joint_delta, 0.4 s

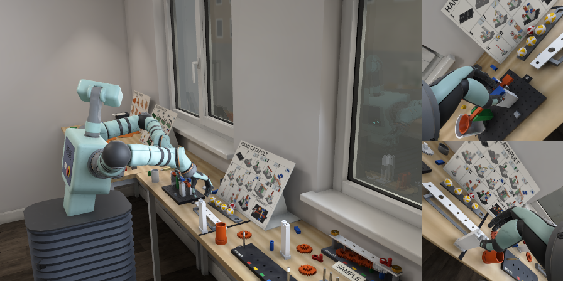R joints 78 126 -73 137 90 -49 61, 408 -392 163, 0 0 -100, 100 -4 0, 31, tips 12 17 105, 18 61 105, 4 61 105. L joints 105 34 -83 111 89 -97 130, 470 -46 108, -8 -4 -100, -99 9 8, 11, tips 13 -28 104, 18 -52 103, 4 -51 102. Torso joints 167. Base. Camera -231 -1771 816, 43 86 -27, 89 -46 -3

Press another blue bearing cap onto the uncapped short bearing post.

R500499501499501499500501t500500500m500501501 L507493489498504487530489t500486495i500506498m500505497
